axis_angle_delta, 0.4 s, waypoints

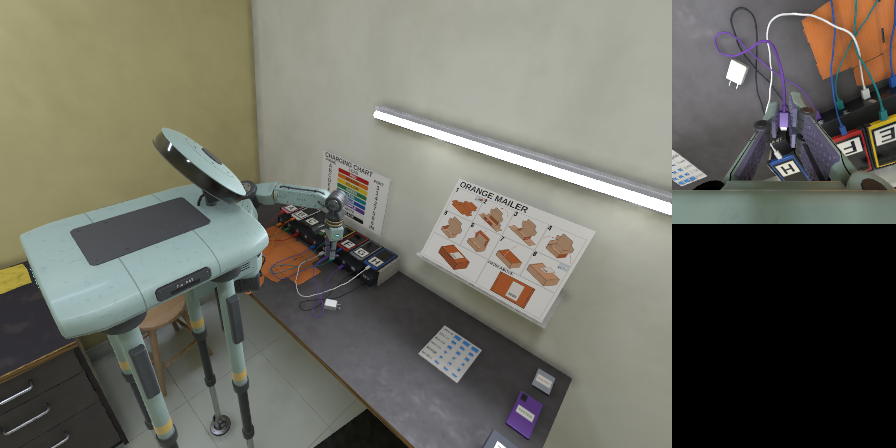R 614 -34 943, -1 0 -100, 47 88 0, 11. Base. Camera -204 -777 1808, 62 56 -55, 70 -71 8

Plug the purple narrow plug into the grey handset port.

position: 7.3 -0.8 -5.8; rotation: -0.01 -0.03 1.00 26.0; gripper: 0.0
base: 0.0 0.0 0.0
